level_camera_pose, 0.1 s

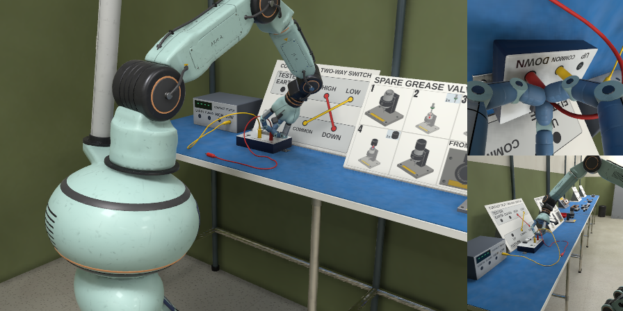R 123 447 1663, -40 78 48, -40 -62 67, 2, tips 0 -8 130, 8 3 133, -9 4 132. Base. Camera 513, 0 30 95, 100 0 0
R531612666460578548460438567002t500500500i500500500m500500500 B500500500

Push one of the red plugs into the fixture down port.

R531611666460578547460438568000t500501499i489496493m509497495
